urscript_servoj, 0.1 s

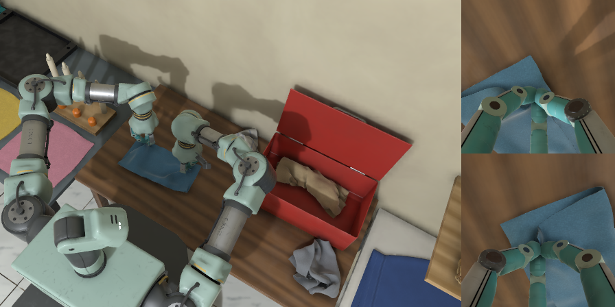R joints 106 2 -114 86 131 -82 -34, 489 49 29, 1 0 -100, -70 71 -1, 1, tips 0 -5 146, 7 7 146, -9 5 146. L joints 95 43 -97 103 -119 103 32, 498 223 33, 0 0 -100, 100 8 0, 0, tips 0 2 148, 6 -5 148, -7 -3 144. Torso joints 244. Base. Camera -84 -304 1232, 49 18 -85, 49 -87 10
servoj([1.8491, 0.0340, -1.9816, 1.4992, 2.2940, -1.4302, -0.5859]) # right
rq_move(254) # right
set_thumb([0.000, -0.005, 0.146]) # right
set_index([0.007, 0.007, 0.146]) # right
set_middle([-0.009, 0.005, 0.146]) # right
servoj([1.6649, 0.7536, -1.7003, 1.7973, -2.0850, 1.7991, 0.5569]) # left
rq_move(255) # left
set_thumb([0.000, 0.002, 0.148]) # left
set_index([0.006, -0.005, 0.148]) # left
set_middle([-0.007, -0.003, 0.144]) # left
set_torso([0.244])
set_base([0.000, 0.000, 0.0000])

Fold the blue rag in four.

servoj([1.8455, 0.0327, -1.9801, 1.4888, 2.3066, -1.4382, -0.5940]) # right
rq_move(205) # right
set_thumb([0.000, 0.019, 0.129]) # right
set_index([-0.020, -0.012, 0.122]) # right
set_middle([0.021, -0.012, 0.122]) # right
rq_move(195) # left
set_thumb([0.000, -0.024, 0.128]) # left
set_index([-0.026, 0.015, 0.119]) # left
set_middle([0.018, 0.010, 0.124]) # left
set_base([0.000, 0.000, -0.0001])
